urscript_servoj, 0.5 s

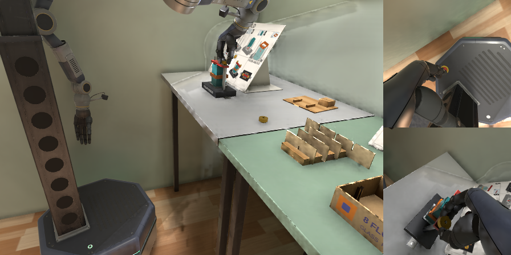R joints 46 55 -71 58 87 -80 -84, 524 -232 941, 0 -1 -100, 7 100 -1, 18, tips 14 31 123, 24 63 125, 7 65 124, -10 40 63, -21 39 57. L joints 12 -21 5 39 16 -29 53, 42 153 564, -16 -71 -69, 2 -70 72, 96, tips 15 12 123, 21 -106 124, 4 -106 125, -13 -107 122, -28 -104 102. Torso joints 720. Base. Camera -106 -953 1109, 50 75 -43, 84 -55 1
servoj([0.8048, 0.9554, -1.2373, 1.0078, 1.5202, -1.3901, -1.4605]) # right
rq_move(206) # right
set_thumb([0.014, 0.031, 0.123]) # right
set_index([0.024, 0.063, 0.125]) # right
set_middle([0.007, 0.065, 0.124]) # right
set_ring([-0.010, 0.040, 0.063]) # right
set_little([-0.021, 0.039, 0.057]) # right
servoj([0.2054, -0.3709, 0.0861, 0.6848, 0.2801, -0.5061, 0.9330]) # left
rq_move(0) # left
set_thumb([0.015, 0.012, 0.123]) # left
set_index([0.021, -0.106, 0.124]) # left
set_middle([0.004, -0.106, 0.125]) # left
set_ring([-0.013, -0.107, 0.122]) # left
set_little([-0.028, -0.104, 0.102]) # left
set_torso([0.720])
set_base([0.000, 0.000, 0.0000])

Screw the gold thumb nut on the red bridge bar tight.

servoj([1.1075, 0.6647, -1.3508, 1.5297, 0.7794, -1.0448, -0.2209]) # right
rq_move(246) # right
set_thumb([0.018, 0.051, 0.117]) # right
set_index([0.022, 0.053, 0.121]) # right
set_middle([0.006, 0.054, 0.121]) # right
set_ring([-0.010, 0.041, 0.059]) # right
set_little([-0.021, 0.039, 0.053]) # right
servoj([0.2055, -0.3666, 0.0859, 0.6788, 0.2792, -0.5049, 0.9337]) # left
set_base([0.000, 0.000, -0.0002])
